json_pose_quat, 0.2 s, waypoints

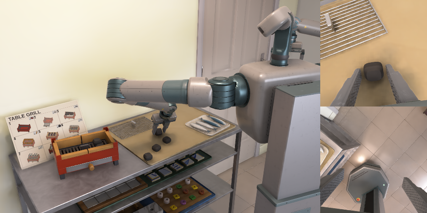R 394 -331 369, 0 0 -100, -64 -77 0, 128. L 593 319 33, 54 4 -84, 7 -100 0, 54. Base. Camera -904 812 873, 87 -29 -40, -32 -95 -1
{"right": {"position": [0.394, -0.331, 0.369], "rotation": [0.002, 0.940, -0.341, 0.000], "gripper": 0.128}, "left": {"position": [0.593, 0.319, 0.033], "rotation": [0.010, -0.959, -0.034, -0.282], "gripper": 0.054}, "base": [0.000, 0.000, 0.000]}

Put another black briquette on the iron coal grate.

{"left": {"position": [0.593, 0.319, 0.031], "rotation": [0.012, -0.958, -0.033, -0.285], "gripper": 0.014}}
